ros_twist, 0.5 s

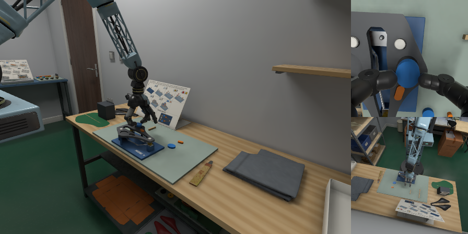R 639 -61 108, -1 0 -100, 99 -13 -1, 28, tips 0 -29 158, 30 101 174, 0 22 159, -30 100 174. Base. Camera -36 -726 514, 79 50 -36, 55 -84 4

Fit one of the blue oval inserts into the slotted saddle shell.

twist: {linear: {x: 0.000, y: -0.001, z: -0.026}, angular: {x: 0.00, y: -0.01, z: 0.01}}
gripper: {position: 0.013}
thumb: {thumb_x: 0.000, thumb_y: 0.000, thumb_z: 0.000}
index: {index_x: 0.000, index_y: 0.000, index_z: 0.000}
middle: {middle_x: 0.000, middle_y: 0.000, middle_z: 0.000}
ring: {ring_x: 0.000, ring_y: 0.000, ring_z: 0.000}
cmd_vel: {linear: {x: 0.000, y: 0.000}, angular: {z: 0.000}}
